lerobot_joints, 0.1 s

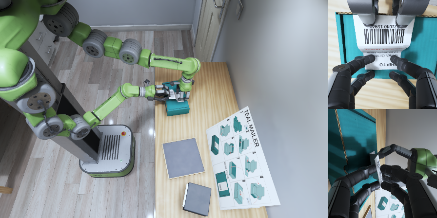R joints -45 -17 30 82 -44 -50 75, 554 68 969, 94 13 -31, 31 4 95, 3, tips 18 -16 144, 18 4 142, -18 4 142, -18 -11 144. L joints -11 45 24 19 41 -116 -32, 632 77 933, -12 -2 -99, -14 99 0, 28, tips 18 22 146, 18 -22 146, -18 -23 146, -18 22 147. Torso joints 787. Base. Camera 512 -572 1867, 1 51 -86, 100 -3 -1
{"right_j1.pos": -44.6, "right_j2.pos": -16.5, "right_j3.pos": 29.5, "right_j4.pos": 82.0, "right_j5.pos": -43.8, "right_j6.pos": -49.9, "right_j7.pos": 74.6, "right_grip.pos": 3, "right_thumb_x.pos": 18.2, "right_thumb_y.pos": -15.6, "right_thumb_z.pos": 144.4, "right_index_x.pos": 18.4, "right_index_y.pos": 3.9, "right_index_z.pos": 142.2, "right_middle_x.pos": -18.4, "right_middle_y.pos": 3.8, "right_middle_z.pos": 141.8, "right_ring_x.pos": -18.4, "right_ring_y.pos": -11.3, "right_ring_z.pos": 143.5, "left_j1.pos": -11.3, "left_j2.pos": 45.4, "left_j3.pos": 24.0, "left_j4.pos": 18.7, "left_j5.pos": 41.1, "left_j6.pos": -116.3, "left_j7.pos": -32.0, "left_grip.pos": 22, "left_thumb_x.pos": 18.2, "left_thumb_y.pos": 22.1, "left_thumb_z.pos": 146.2, "left_index_x.pos": 18.4, "left_index_y.pos": -21.8, "left_index_z.pos": 146.2, "left_middle_x.pos": -18.4, "left_middle_y.pos": -22.6, "left_middle_z.pos": 146.5, "left_ring_x.pos": -18.4, "left_ring_y.pos": 22.2, "left_ring_z.pos": 146.5, "t1.pos": 786.7, "forward.pos": 0.0, "left.pos": 0.0, "turn_left.pos": 0.0}

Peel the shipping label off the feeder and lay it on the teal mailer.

{"right_j1.pos": -44.5, "right_j2.pos": -16.4, "right_j3.pos": 29.5, "right_j4.pos": 81.8, "right_j5.pos": -43.7, "right_j6.pos": -49.9, "right_j7.pos": 74.5, "right_grip.pos": 13, "right_thumb_x.pos": 18.2, "right_thumb_y.pos": -20.9, "right_thumb_z.pos": 145.4, "right_index_x.pos": 18.4, "right_index_y.pos": 11.9, "right_index_z.pos": 145.2, "right_middle_x.pos": -18.4, "right_middle_y.pos": 11.8, "right_middle_z.pos": 144.8, "right_ring_x.pos": -18.4, "right_ring_y.pos": -17.4, "right_ring_z.pos": 145.3, "left_j1.pos": -11.1, "left_j2.pos": 46.8, "left_j3.pos": 21.8, "left_j4.pos": 18.0, "left_j5.pos": 40.9, "left_j6.pos": -115.6, "left_j7.pos": -32.7, "left_grip.pos": 22, "left_thumb_x.pos": 18.2, "left_thumb_y.pos": 22.2, "left_thumb_z.pos": 146.2, "left_index_x.pos": 18.4, "left_index_y.pos": -22.0, "left_index_z.pos": 146.2, "left_middle_x.pos": -18.4, "left_middle_y.pos": -29.7, "left_middle_z.pos": 148.1, "left_ring_x.pos": -18.4, "left_ring_y.pos": 30.0, "left_ring_z.pos": 148.4, "t1.pos": 786.4, "forward.pos": 0.0, "left.pos": 0.0, "turn_left.pos": 0.0}
